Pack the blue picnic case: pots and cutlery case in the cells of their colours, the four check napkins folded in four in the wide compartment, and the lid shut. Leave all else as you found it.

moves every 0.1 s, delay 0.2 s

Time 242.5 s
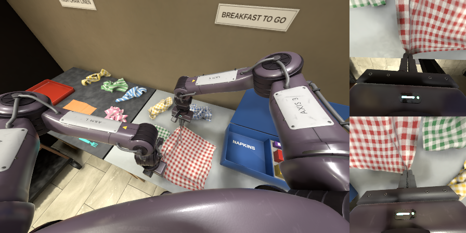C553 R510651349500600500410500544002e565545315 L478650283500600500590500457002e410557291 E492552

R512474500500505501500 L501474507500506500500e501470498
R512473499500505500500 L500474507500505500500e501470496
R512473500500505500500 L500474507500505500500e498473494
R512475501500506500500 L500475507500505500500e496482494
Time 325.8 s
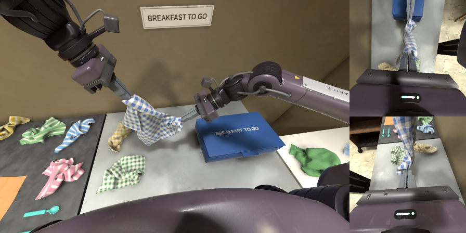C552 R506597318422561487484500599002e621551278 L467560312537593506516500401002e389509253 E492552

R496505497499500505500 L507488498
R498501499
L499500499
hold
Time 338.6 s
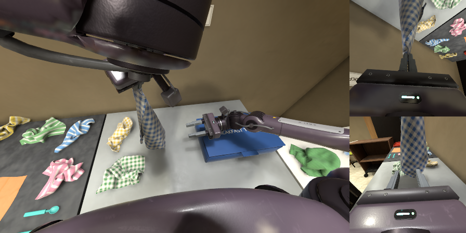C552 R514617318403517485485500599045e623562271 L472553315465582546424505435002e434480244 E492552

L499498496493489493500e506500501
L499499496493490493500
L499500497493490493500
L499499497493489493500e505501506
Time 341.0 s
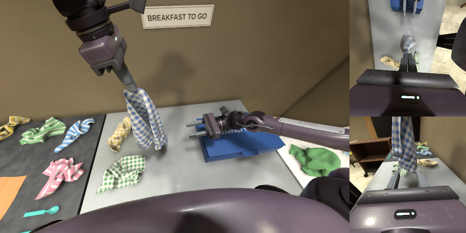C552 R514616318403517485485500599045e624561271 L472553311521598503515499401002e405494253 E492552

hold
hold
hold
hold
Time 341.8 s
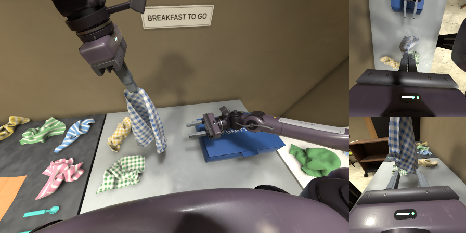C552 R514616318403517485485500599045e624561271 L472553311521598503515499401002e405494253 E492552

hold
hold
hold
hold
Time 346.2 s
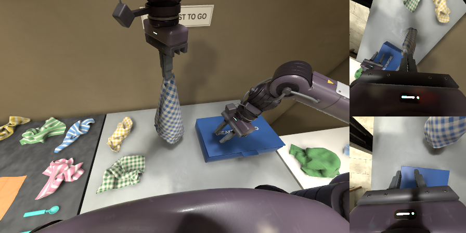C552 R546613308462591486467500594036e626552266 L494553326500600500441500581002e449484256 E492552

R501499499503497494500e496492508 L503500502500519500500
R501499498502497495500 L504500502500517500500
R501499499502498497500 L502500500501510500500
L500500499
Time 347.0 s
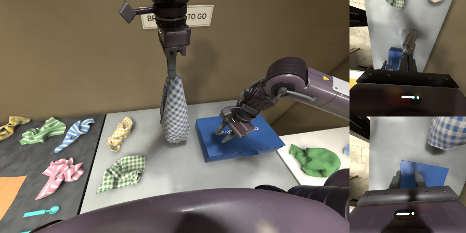C552 R548613308473596490460498592036e624549271 L497554329500600500476500597002e452484255 E492552

R501499499502496495500e495486508 L503500502500516500500
R501499499503496494500 L504501503500519500500
R501500499503497494500e495490508 L504501502500519500500
R502499499503497494500 L504500502500519500500
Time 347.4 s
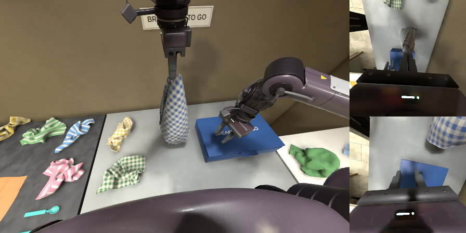C552 R548613308477597491457499590036e623546272 L498554330500600500487500599002e453484256 E492552

R502499499503496494500e496488507 L504500502500519499500
R502499499502496494500 L504500502500518499500
R501499499503496494500e494487508 L503500502500518500500
R501499499503497495500 L504501503500518500500
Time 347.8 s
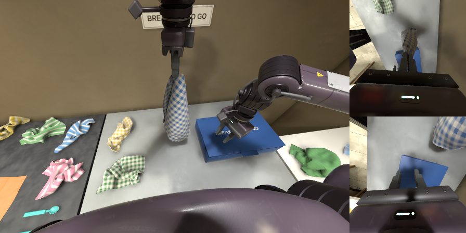C552 R549613308486599494452499588036e621541275 L500554331500600500517500599002e455485256 E492552

R502499499503497495500e493489506 L504501502500519500500
R501500500502496494500 L503503500501519500500
R500500501503496495500 L501505498501517499500
R496502501502496497500e492491508 L496511494500510499500e495502506
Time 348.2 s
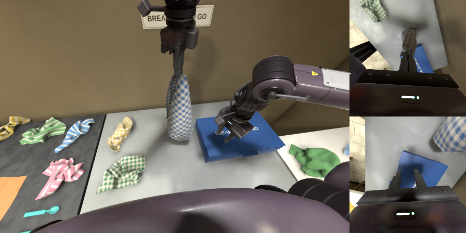C552 R550613308495600498447499585036e619536278 L502555333500600499545501589002e458485256 E492552

R493504501500496499500e492490508 L492517489e490501507
R492506503500497500500e492492509 L489521486e486501506
R491507503500497500500e491493509 L488522484e482502508
R491506503500496500500 L488523483e480503511
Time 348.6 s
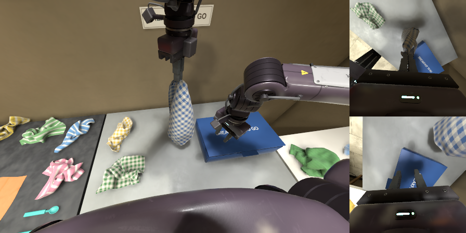C552 R549614309500600500442500581036e615532282 L502560331500600500559500581002e455485257 E492552

R491505504501496500500 L488523483e479504512
R490506504501497500500 L487522483e480505510
R489506503500498500500 L487521482e479507510
R490504503500498500500 L487520481e480506509
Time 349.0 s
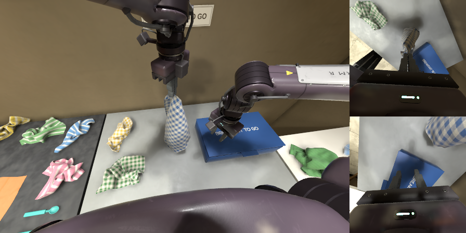C552 R546617311500600500438500578036e612529286 L497571324501600500559500581002e445486260 E492552

R489503504500498500500 L486520481e483504505
R489504504500498500500 L486520481e485504503
R490505504500498500500 L486520481
R490504504500498500500 L487520482
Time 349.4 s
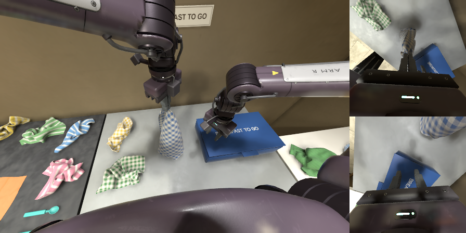C553 R541620313500600500435500576036e607528290 L491580317500600500559500581002e435488263 E492552

R489504504500498500500 L487521482
R489504504501498500500 L486521481
R489504504501498500500 L486520481
R489504504500498500500 L486520481
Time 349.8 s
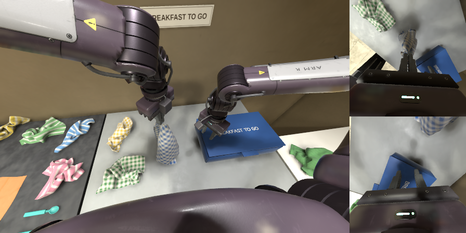C552 R537622316500600499433501574036e603528295 L486590309500600500559500581002e428489263 E492552

R490504504500498500500 L487521481
R490504503500498500500 L487521482
R490504504500498500500 L487520482
R489504504500498500500 L487520482
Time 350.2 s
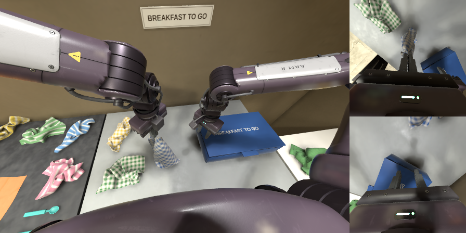C552 R532624318500600500430500572036e598528299 L480599301500600500558500581002e422492264 E492552

R489504504500498500500 L486520481
R490504504501498500500 L486520481
R490505504501498500500 L487521482
R490505504500498500500 L487521482e489515512
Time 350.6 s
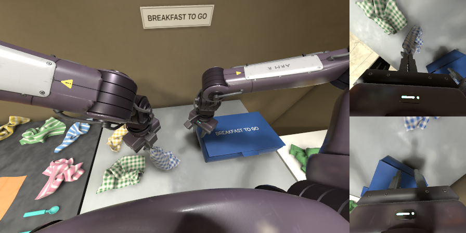C552 R528626320500600499428501569036e593528302 L475609293501600500558500581002e418494265 E492552

R490504504500498500500 L487520482e483521515
R489504505500498500500 L487520482e483523514
R490504504500498500500 L488519483e486522512
R494502501e496506504 L492511489e492515507
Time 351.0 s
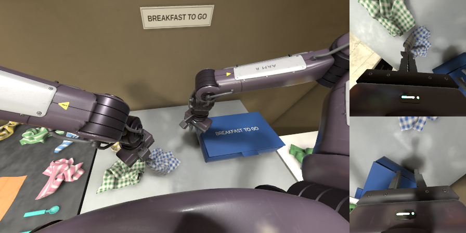C552 R524629322500600500426500567036e588529305 L469619285501600500558500581002e412501270 E492552

L498503495e497505503
Le501501501
hold
hold
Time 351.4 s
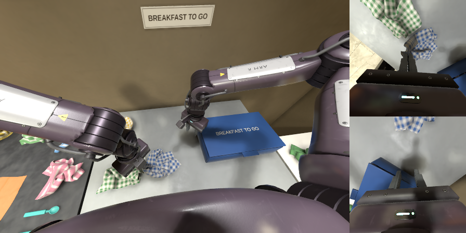C553 R521630324501600500425501566036e586531307 L466624281501600500558500581002e409507273 E492552

hold
L500499500
L501499500
hold
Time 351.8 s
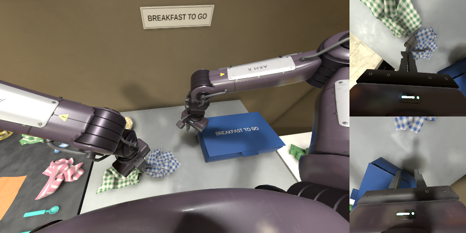C552 R521630324500600500425501566036e586531307 L466624281500600500558500581002e409506273 E492552

hold
L500500499
hold
hold
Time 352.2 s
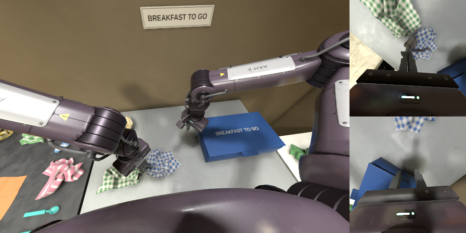C552 R521630324500600500425501566036e586531307 L466624281500600500558500581002e409506273 E492552

hold
R495508490500494500500
R489516481500487501500
R486519478501485500500
R486519478501485500500
R486519478500485500500
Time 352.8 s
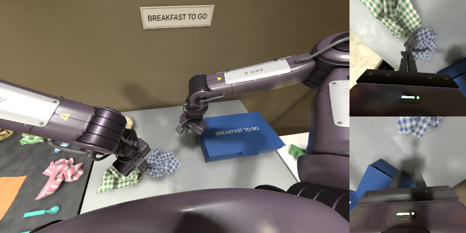C552 R519634320500600500419500558036e584532308 L466624281500600500558500581002e409506273 E492552

R487519478500486500500
R487519478500486501500
R487518479500486501500e480509507
R487518479500485500500e477508507
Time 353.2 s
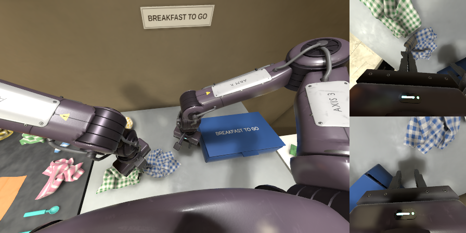C552 R513643310500600500408500538036e576537312 L466624281501600500558500581002e409506273 E492552

R486519478500485500500
R486519478500486500500
R488517480500487500500
R493510487500492501500
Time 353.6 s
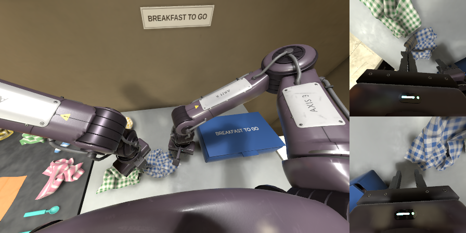C552 R507652301500600500401500516036e566541315 L466624281501600500559500581002e409507273 E492552

R498503495
hold
hold
hold
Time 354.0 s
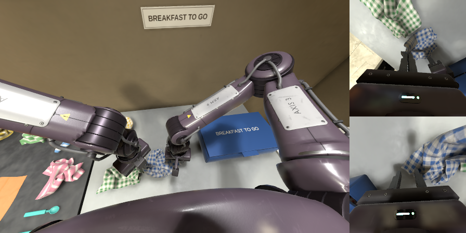C552 R503657295499600500400499504036e561545316 L466624281501600500558500581002e409507273 E492552

hold
hold
R501499500
hold
hold
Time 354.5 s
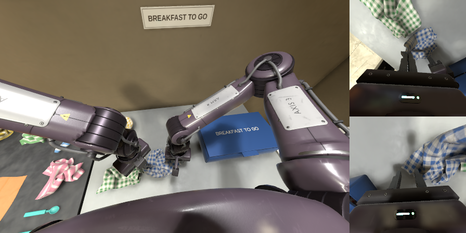C552 R503657296499600500400499504036e561545316 L466624281501600500558500581002e409507273 E492552

hold
R500507499501499499500
R500514498
R499516498
R499515499500499500500
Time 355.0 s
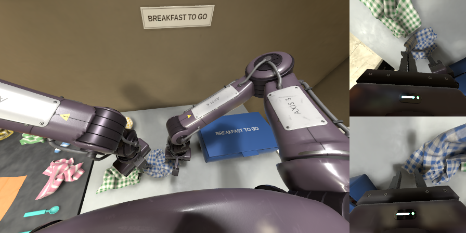C552 R503658296500600500400500503036e560546316 L466624281501600500558500581002e409507273 E492552

R500515498
R500515498
R500509499
R500502499501499500497
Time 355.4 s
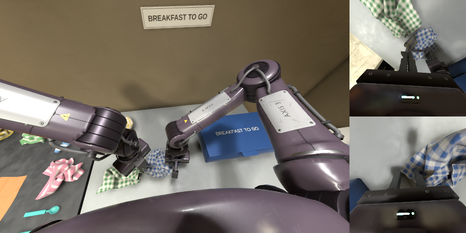C552 R503665295500600500400500502036e558551317 L466624281501600500558500581002e409507273 E492552

hold
R500500499500500500500
R500500499499500500496
hold
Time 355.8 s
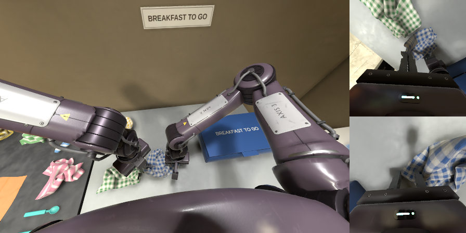C552 R503667295500600501400500501036e557553317 L466624281501600500558500581002e409507273 E492552

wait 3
R501501499
R501503499500500500503
R501503499
hold
hold
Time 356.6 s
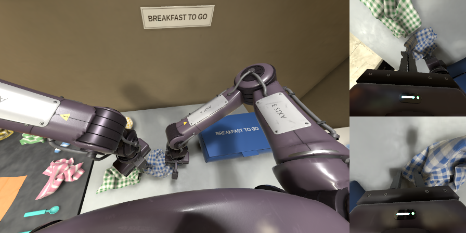C552 R503668295500600500400500501031e557553317 L466624281501600500558500581002e409507273 E492552

hold
R501503499
hold
hold
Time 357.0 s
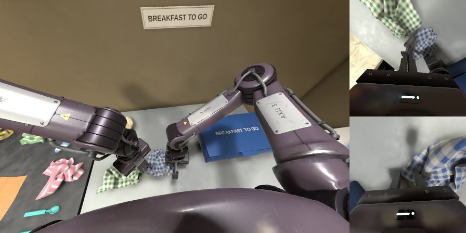C552 R503668295500600501400500501034e557553317 L466624281501600500558500581002e409507273 E492552

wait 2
R501503499500500499497
hold
R501502499
R501502499500500499497
hold
R502503499500501499497
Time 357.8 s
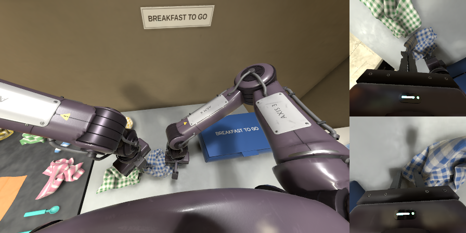C552 R503668295500600501400500501032e557553317 L466624281501600500558500581002e409507273 E492552

hold
R502503499499500499497
hold
R502502499500500500497
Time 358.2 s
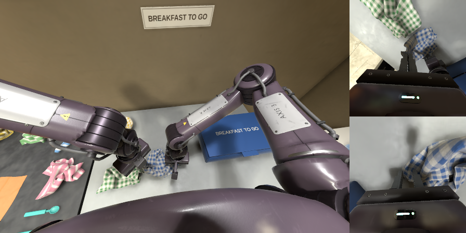C552 R502668295500600501400500502026e557553317 L466624281501600500558500581002e409507273 E492552

hold
R503502499500500499497
hold
R502503499499500499497
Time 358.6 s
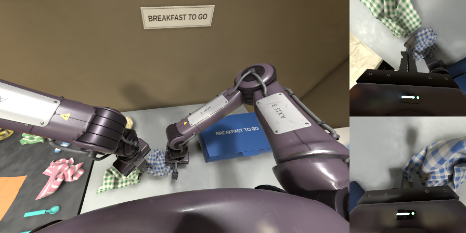C552 R502668295499600501400499502021e558553317 L466624281501600500558500581002e409507273 E492552

hold
R502503499500500499497
hold
R502502499500500499497
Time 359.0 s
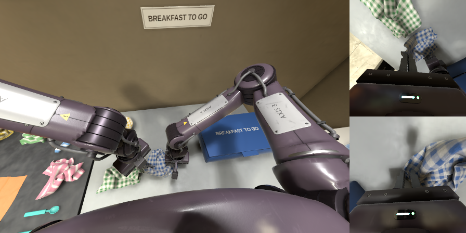C552 R502668295500600501400500502016e557553317 L466624281501600500558500581002e409507273 E492552

hold
R502503499500500500497
hold
R503503499499500499497
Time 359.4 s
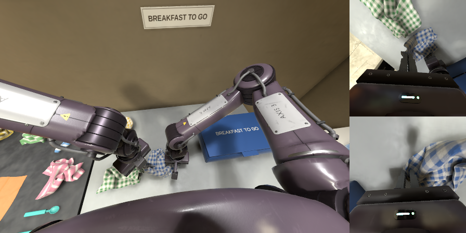C552 R502668295500600501400500501011e557553317 L466624281501600500558500581002e409507273 E492552

R502503499
hold
R502502499
hold
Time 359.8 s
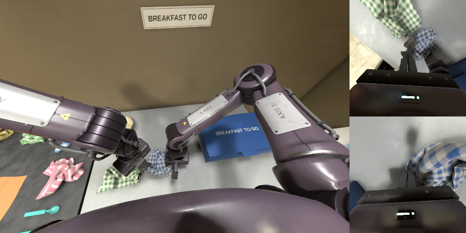C552 R502668295500600501400500501002e557553317 L466624281501600500558500581002e409507273 E492552

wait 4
R503490500499504500500 L500494502500498500500
R505479501498508500500 L500488504499495499500
R504474501498509501500 L500485504499493498500
R503472501498509501500 L500486504499493498500
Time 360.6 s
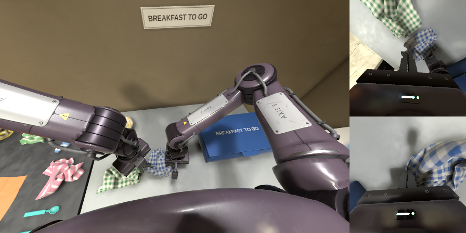C552 R503666295500600500400500504002e558552317 L466623282501600500557500582002e409506272 E492552

R503472501498510500500 L500486504499494498500
R504473502497510500500 L500486505499494498500
R504473502497509501500 L499487505499493499500
R504473501498509501500e515485495 L499487505499493499500
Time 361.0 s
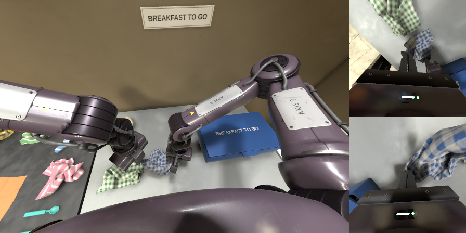C552 R504654296499600497402500519002e565546316 L466617284504600498549500587002e403505267 E492552

R505473501498509500500e512484494 L500486505499494498500
R504473502498509500500e514486494 L500486505499494498500
R505474504497511501500e520489493 L499487506499494498500
R507474506497513502500e524491491 L499488507500494497500
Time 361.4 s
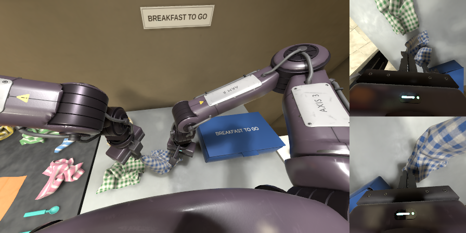C552 R506641297497600493405500532002e572538313 L465611287507600497540500592002e399505262 E492552

R509475507498514502500e524492489 L500488508500493497500
R509475507498515502500e524492488 L500487508499493497500
R508474507498514502500e523492488 L499487508499494497500
R509474507497514502500e522493487 L499488508500494497500
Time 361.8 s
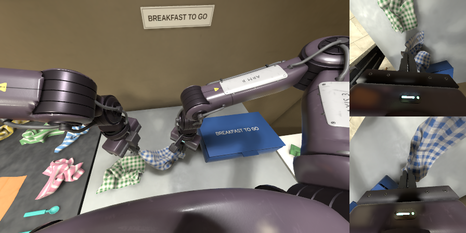C552 R509630300493599490413499550002e583534309 L465605290511599497530499595002e396505258 E492552

R509475507497514502500 L499489508500494497500
R508475507498514502500 L499488509499494497500
R508474507498514502500 L499487508499493497500
R509474508498514502500 L499488508500493497500
